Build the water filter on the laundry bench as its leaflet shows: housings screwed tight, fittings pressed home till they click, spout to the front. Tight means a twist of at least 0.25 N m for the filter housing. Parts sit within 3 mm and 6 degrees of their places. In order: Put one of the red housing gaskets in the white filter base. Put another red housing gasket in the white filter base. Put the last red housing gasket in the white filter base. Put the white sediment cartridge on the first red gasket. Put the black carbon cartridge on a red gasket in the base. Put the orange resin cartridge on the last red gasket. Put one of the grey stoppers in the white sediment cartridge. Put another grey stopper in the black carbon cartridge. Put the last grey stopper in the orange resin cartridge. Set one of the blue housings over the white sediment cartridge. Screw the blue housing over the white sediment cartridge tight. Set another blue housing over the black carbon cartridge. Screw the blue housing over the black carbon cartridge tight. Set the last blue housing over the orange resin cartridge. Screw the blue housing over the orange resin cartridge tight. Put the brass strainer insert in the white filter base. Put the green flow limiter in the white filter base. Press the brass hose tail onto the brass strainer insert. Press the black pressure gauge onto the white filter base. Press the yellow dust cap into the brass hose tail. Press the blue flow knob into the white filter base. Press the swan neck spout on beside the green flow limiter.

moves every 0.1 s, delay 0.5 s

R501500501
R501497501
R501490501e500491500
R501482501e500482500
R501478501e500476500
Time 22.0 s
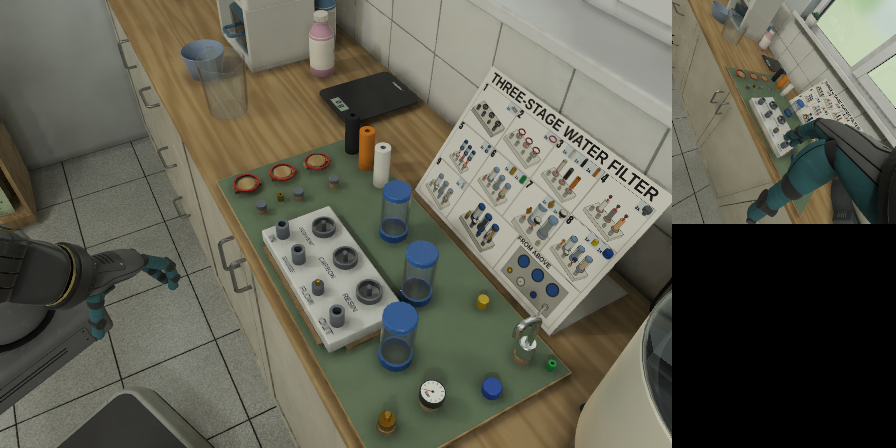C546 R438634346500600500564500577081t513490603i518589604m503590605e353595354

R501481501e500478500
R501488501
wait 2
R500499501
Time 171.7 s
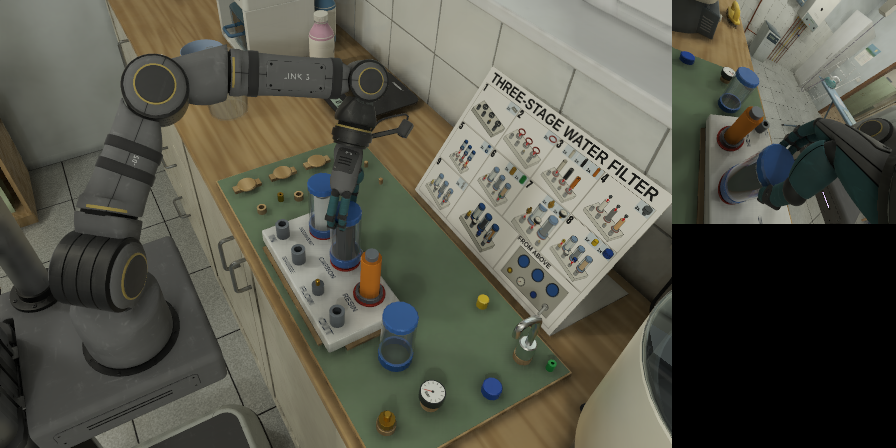C546 R503662412500600499462499407053t511506604i518572605m503571605e435606418

R501500500500484500500
R501500499500468500500
R500499499500451500500e463474485
R500499499500439500500
R500499500500433500500e458460460
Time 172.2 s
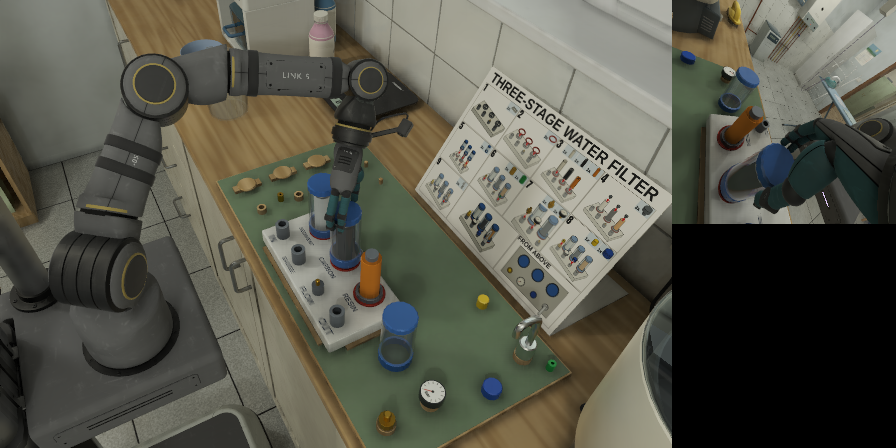C546 R503662413500600500462500407064t512501604i518578605m503577605e435606418

R500499500500431500500
R500499500499430500500e476459433
R500500500499431500500
R500503500500436500500e494474432
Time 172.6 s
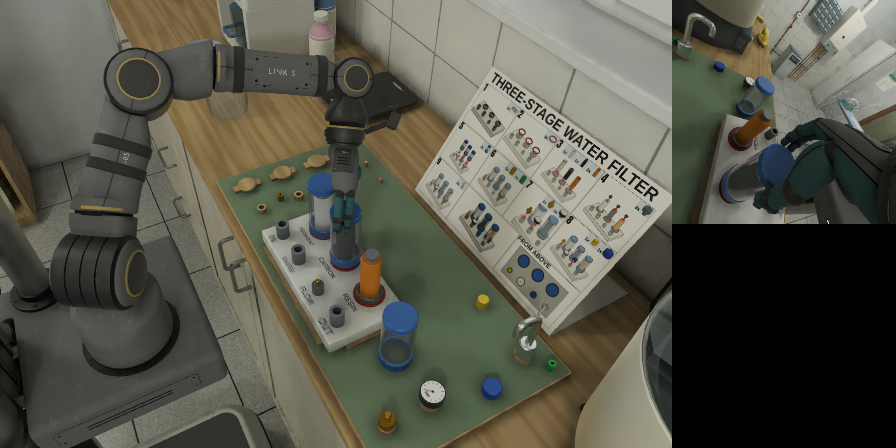C546 R503662413500600500492500400064t512501604i518578606m504577605e429602416

R499505501500442501500e491486455
R500504501500447500500e489494473
R500500501500451500500e493496476
R502498499501453499500
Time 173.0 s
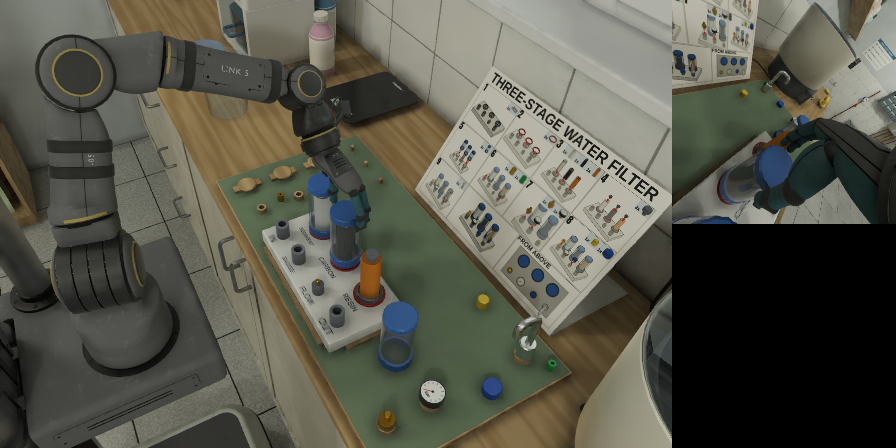C546 R503661413500600500566500425064t512501604i518578606m504577605e416588400

R502499498500455500500
R502500498500456500500
R502501498500457500500
R502500499500453500500
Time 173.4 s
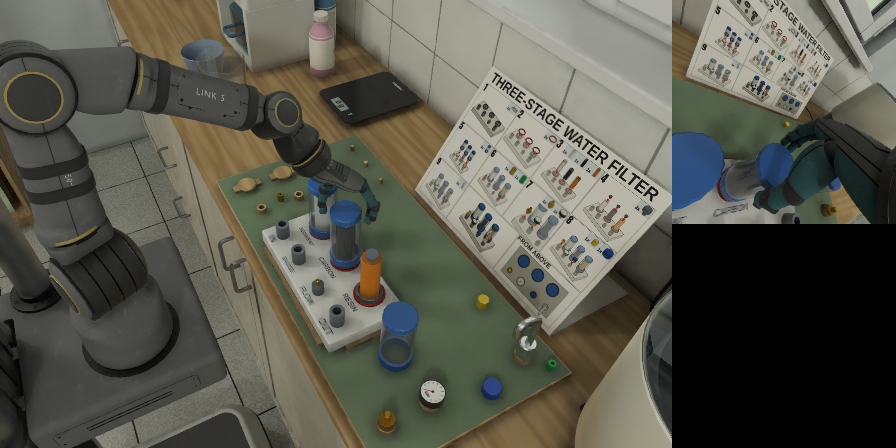C546 R503662413499600500599501488064t512501604i518578606m504577605e413582381

R502499500501446499500
R502499501501438499500
R502499500501433499500
R502499500501430499500
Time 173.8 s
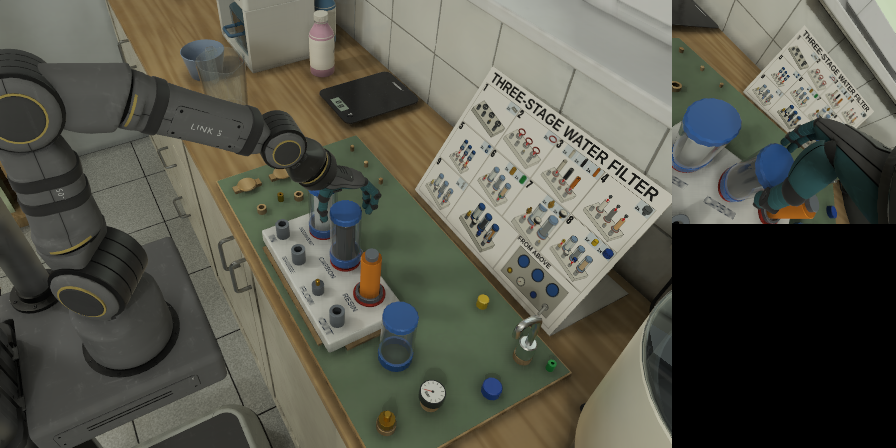C546 R503662413499600500591501541064t512501604i518578606m504577605e415580373

R501499499501430500500
R500500499500430501500
R500500498500430501500
R500501498500430500500
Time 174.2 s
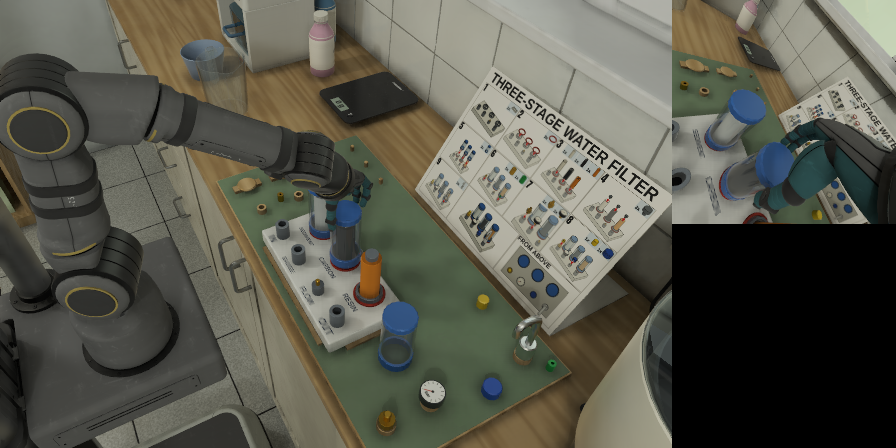C546 R503662413499600499551501586064t512501604i518578606m504577605e424581370

R501500499500430500500
R501500499499434500500
R501500500499444500500
R501500499499458500500
